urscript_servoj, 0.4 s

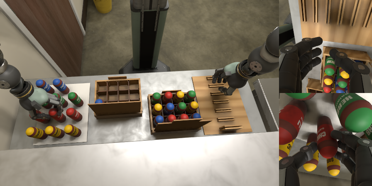R joints 80 67 -112 78 -43 9 -22, 550 -484 110, 23 18 -96, -59 81 1, 35, tips 0 -23 143, 23 19 145, 0 29 147, -23 19 145. L joints 94 36 -118 94 -69 9 -34, 500 229 172, -16 0 -99, 99 -2 -16, 15, tips 0 17 145, 23 -15 146, 0 -15 146, -23 -15 146. Torso joints 929. Base. Camera 767 -141 769, -39 4 -92, 8 100 1
servoj([1.3991, 1.1636, -1.9567, 1.3654, -0.7516, 0.1559, -0.3779]) # right
rq_move(185) # right
set_thumb([0.000, -0.023, 0.143]) # right
set_index([0.023, 0.019, 0.145]) # right
set_middle([0.000, 0.029, 0.147]) # right
set_ring([-0.023, 0.019, 0.145]) # right
servoj([1.6478, 0.6260, -2.0644, 1.6389, -1.2024, 0.1606, -0.5981]) # left
rq_move(225) # left
set_thumb([0.000, 0.017, 0.145]) # left
set_index([0.023, -0.015, 0.146]) # left
set_middle([0.000, -0.015, 0.146]) # left
set_ring([-0.023, -0.015, 0.146]) # left
set_torso([0.929])
set_base([0.000, 0.000, 0.0000])

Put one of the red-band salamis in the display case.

servoj([1.4717, 1.2144, -1.9279, 1.4440, -0.8458, 0.1337, -0.3691]) # right
rq_move(214) # right
set_thumb([0.000, -0.016, 0.142]) # right
set_index([0.023, 0.017, 0.146]) # right
set_middle([0.000, 0.018, 0.145]) # right
set_ring([-0.023, 0.018, 0.145]) # right
servoj([1.6482, 0.6280, -2.0644, 1.6416, -1.2021, 0.1594, -0.5975]) # left
set_middle([0.000, -0.016, 0.146]) # left
set_base([0.000, 0.000, 0.0001])
